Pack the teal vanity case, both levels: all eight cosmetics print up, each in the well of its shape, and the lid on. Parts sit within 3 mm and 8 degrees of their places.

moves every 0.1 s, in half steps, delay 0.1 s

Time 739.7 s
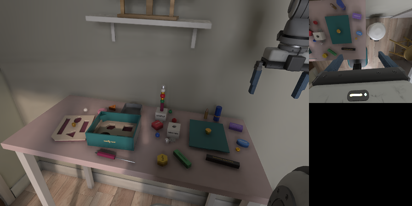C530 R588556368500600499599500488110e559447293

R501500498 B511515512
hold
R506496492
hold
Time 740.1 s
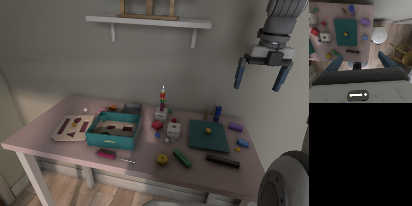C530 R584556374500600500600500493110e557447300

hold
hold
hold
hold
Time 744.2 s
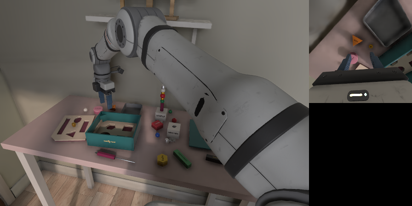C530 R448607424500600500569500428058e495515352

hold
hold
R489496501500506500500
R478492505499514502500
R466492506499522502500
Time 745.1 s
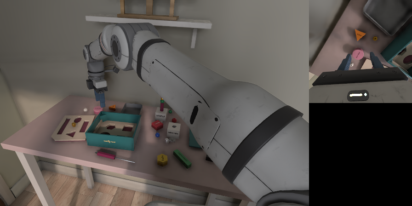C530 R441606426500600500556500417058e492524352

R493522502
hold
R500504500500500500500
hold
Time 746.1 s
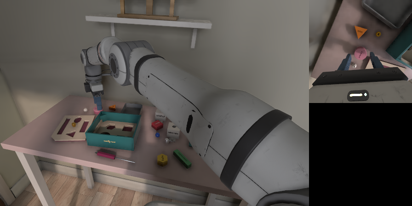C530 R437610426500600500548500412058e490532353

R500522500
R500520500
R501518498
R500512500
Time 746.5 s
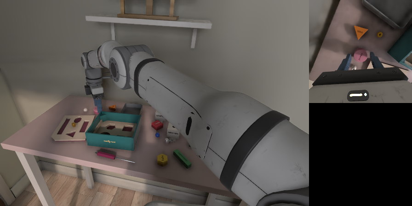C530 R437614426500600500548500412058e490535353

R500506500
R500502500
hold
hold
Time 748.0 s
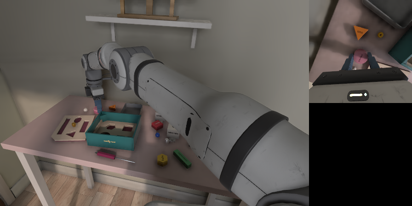C530 R437614427500600500548500412043e490535353

R504428457500478500500
R507432431500462500500
R514448411500450500500
R522460401500444500500
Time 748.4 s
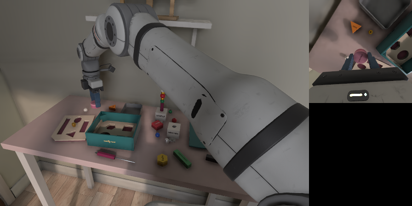C530 R439602416500600500564500423043e491513348

R531464399500442500500
R543468403498442499500
R555470411498442499500
R566474420498446499500
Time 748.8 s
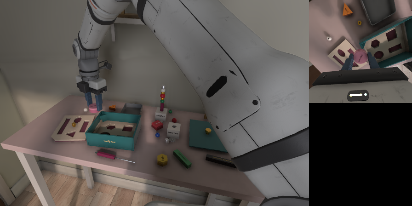C530 R446594397500600500589501455043e495488337

R568482427498450499500
R558506442498464499500
R541528459498480499500
R522536479498492499500
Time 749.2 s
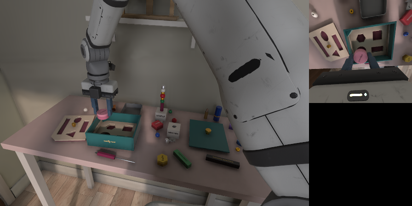C530 R458593383500600500599500485043e502474328

R508530494
R503518500
hold
R500500500
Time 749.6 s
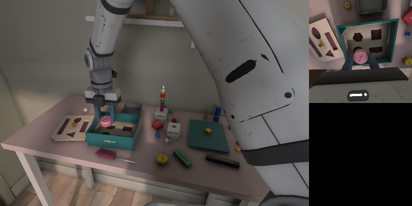C530 R460598381500600500599500487043e502475329

hold
hold
R492510494
R487520487
R489534485
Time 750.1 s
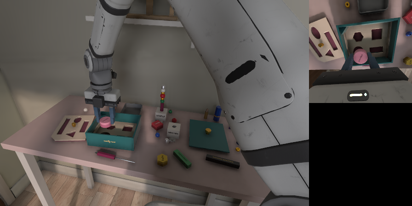C530 R459599381500600500599500487043e501475329

R493542489
R497546495
R498546499
R499536502
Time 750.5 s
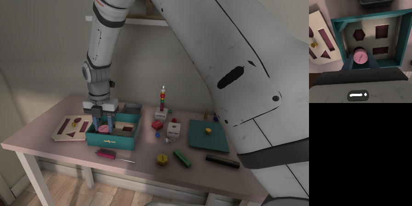C530 R458608379500600500599500487043e498479331

R500526500
R500516500
R501522498
R501522498
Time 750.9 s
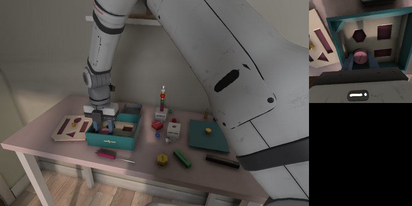C530 R458612379500600500599500487043e497482333

R501520498
R501518498500500500497
hold
hold
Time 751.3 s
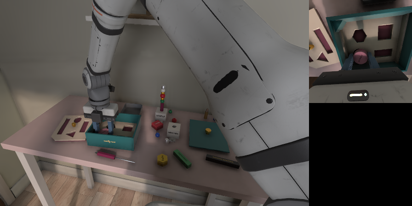C530 R457612379501600500599499487043e496483333

hold
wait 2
R503504500
R503490500
R503472500
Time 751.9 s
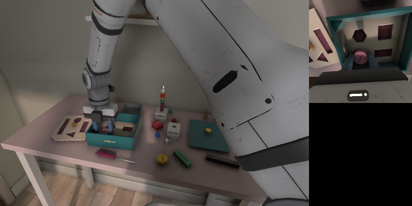C530 R457612379501600500599499487043e496483333

R501454498
R500450500
R500454500
R500462500
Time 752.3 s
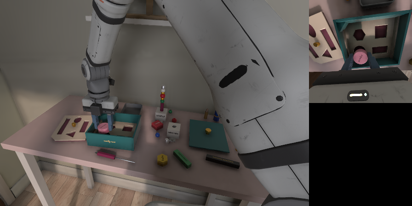C530 R458604379500600500599500487043e499478330

R501472498
R500484500
R502494501
hold
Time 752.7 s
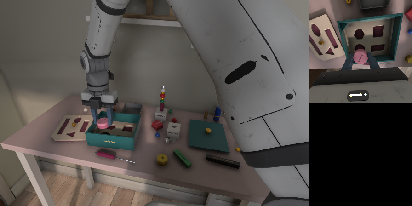C530 R458599379500600500599500487043e500475328

R500498500
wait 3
R498512499
R498526499
R498540499
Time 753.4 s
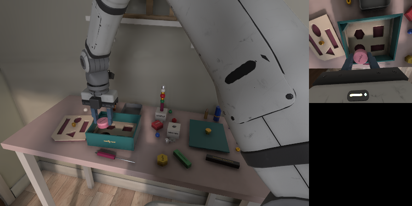C530 R458599379500600500599500487043e500475328

R498546499
R500546500
R501542498
R500530500
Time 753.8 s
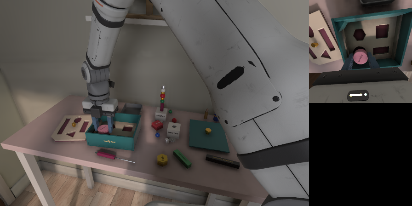C530 R458608379500600500599500487043e497480331

R501522498
R500516500
R501518498
R501520498
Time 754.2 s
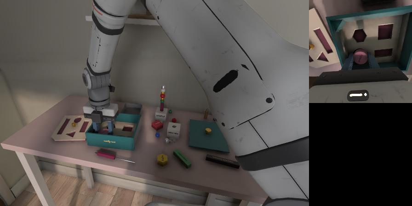C530 R457612379500600500599500487043e496482333

hold
hold
R501506498
R501490498
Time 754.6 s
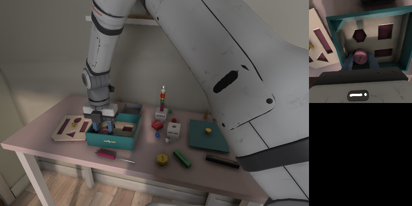C530 R457612379501600500599499487043e496483333

R501472498
R503454500
R501450498
R500454500
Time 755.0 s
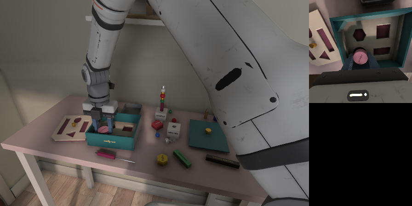C530 R458607379500600500599500487043e498480331

R500460500
R502470501
R502484501
hold
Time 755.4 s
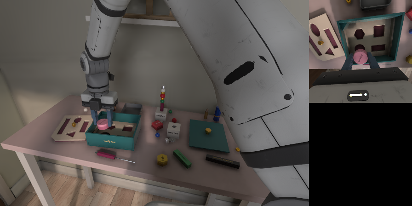C530 R458599379500600500599500487043e500475328

R500498500
hold
hold
hold
R500512500
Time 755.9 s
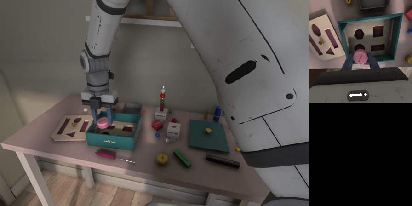C530 R458599379500600500599500487043e501475328

R500526500
R500540500
R500546500
R498546499
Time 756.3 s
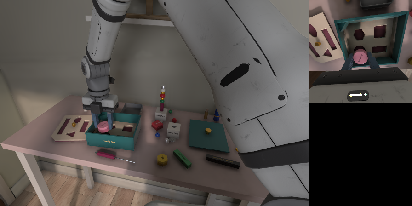C530 R458604379500600500599500487043e499477330

R498540499
R500530500
R500522500
R500516500
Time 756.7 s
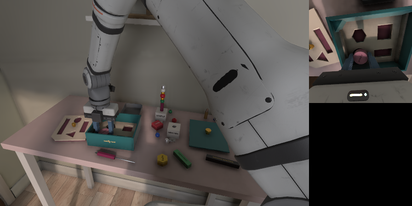C530 R458612379500600500599500487043e497482333

R500520500
hold
hold
R500512500
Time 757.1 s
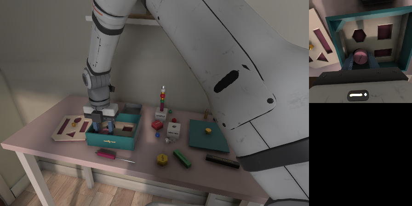C530 R458612379501600500599499487043e496483333

R500504500
R500496500
R497490500500500503500
R496494499
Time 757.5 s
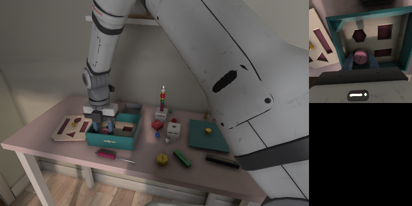C530 R458612379501600500599499487043e496482333

R494506498
R496516499
R497516500
R498512499
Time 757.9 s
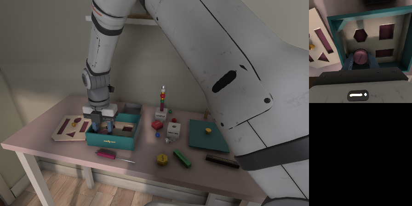C530 R457613379500600500599500487043e496483333

hold
hold
R500502497500500500506
hold
hold
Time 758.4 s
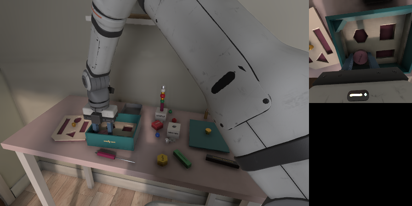C530 R457614379500600500599500487043e495484333

hold
hold
hold
R501488498
R503470500
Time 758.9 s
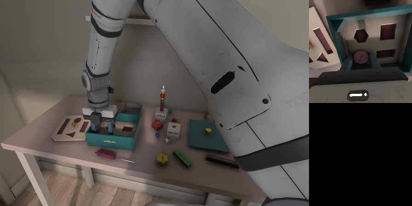C530 R456614379500600500599500487049e495484333

R513442506499504502500
R530428511500510500500
R555432522500522500500
R574450530500530500500
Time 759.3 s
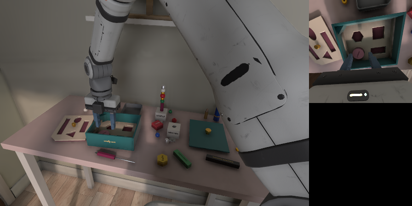C530 R460602380500600500598500482049e500477330

R587472535500536500500
R589484537500538500500
R587492535498538499500
R589494537498536499500
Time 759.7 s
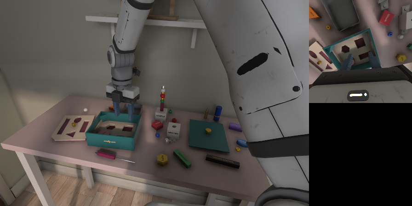C530 R476597387500600500592501461049e511471331

R589498537500536500500
R589502537500538500500
R587514535501538498500
R586530534501534498500
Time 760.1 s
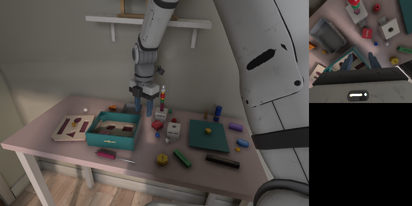C530 R494596394499600500578500438049e520471335

R567548526500526500500
R544560518500516500500
R519554508
R506536502501502498500
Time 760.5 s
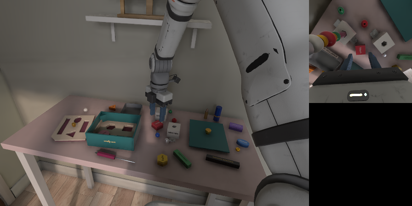C530 R508607400499600500565500424049e526476342

R500516500
hold
hold
hold
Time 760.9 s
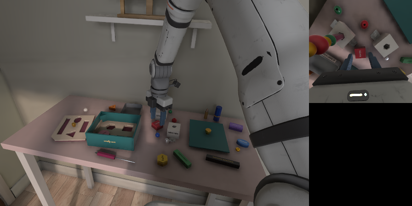C530 R508610400500600500564500423049e526478344

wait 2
R502506501
R503514503
R503522503
R502522501
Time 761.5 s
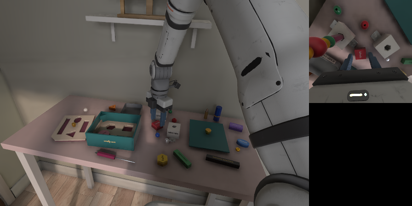C530 R509612401500600500564500423049e526479345

R501518498
R500512500
R498506499
hold
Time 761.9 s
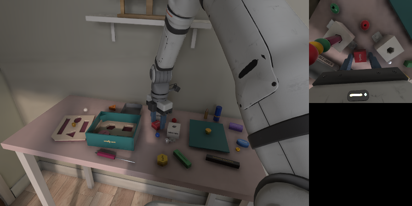C530 R509615401500600500564500423049e525482347

hold
hold
R500500500500498500485
hold
hold
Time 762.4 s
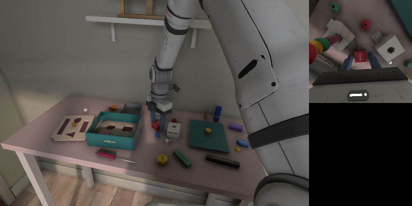C530 R509615401500600500565500424049e525482347

hold
hold
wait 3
R501482498
R500460500500498500500
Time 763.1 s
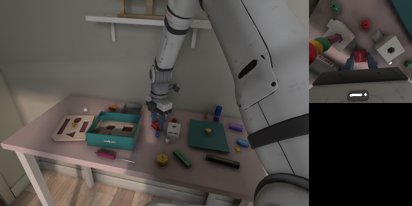C530 R509615401500600500565500424036e525482347

R491428498500482500500
R477408494500462500500
R449406487500444500500
R422424478500434500500
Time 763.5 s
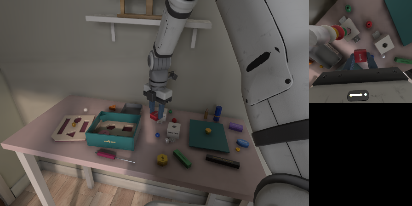C530 R506600400500600500577500437036e526474341

R402458471498432499500
R393486469498434499500
R404508473500448500500
R422518478499466502500
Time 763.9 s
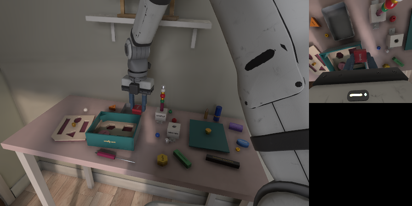C530 R486592394501600500598500479036e518470333

R456526487499484502500
R483526496
R498518499
R500508500
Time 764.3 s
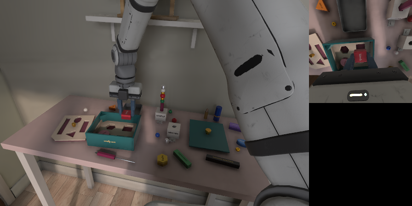C530 R478597392500600500599500490036e511474334

hold
hold
hold
R503510500
R503524500
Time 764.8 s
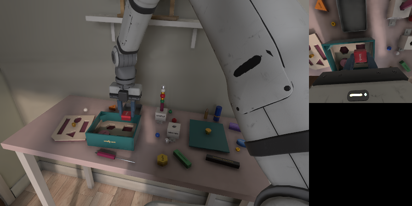C530 R478598392500600500599500489036e511474334

R502540501
R500546500
R500544500
R500540500
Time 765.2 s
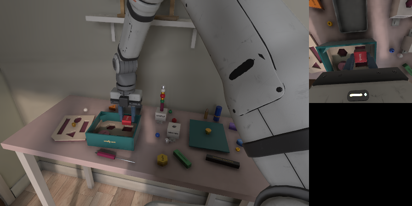C530 R478605392500600500599500489036e510478337

R500530500
R500522500
R500514500
R500512500
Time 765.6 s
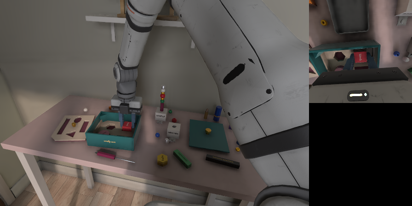C530 R478611392500600499599500489036e508482340

R500508500
hold
hold
R500502500500500500506
hold
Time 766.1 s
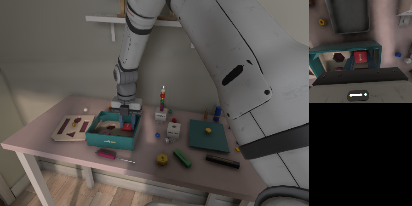C530 R478613392500600500599500489036e508483341

hold
hold
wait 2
R500484500
R501466498
